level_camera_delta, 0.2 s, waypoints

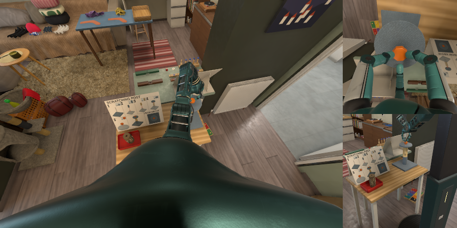R 151 649 502, -1 100 0, -98 -1 21, 31, tips 0 -23 152, 21 12 153, -21 12 154. Base. Camera 971, 0 87 50, 100 0 0

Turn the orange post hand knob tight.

R500498498500443500499t500500500i500500500m501500499 B500500500
